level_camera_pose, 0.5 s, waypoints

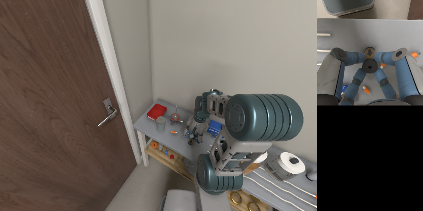R 200 642 390, 0 100 0, -24 0 97, 32, tips 0 -25 157, 26 0 158, 0 26 157, -25 0 158. Base. Camera 722, 0 71 70, 100 0 0
R550660347500600500476500597032t500500500i500500500m500500500r500500500 B500500500

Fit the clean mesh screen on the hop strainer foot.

R550660347500600500476500597051t500491500i510500500m500509500r491500500
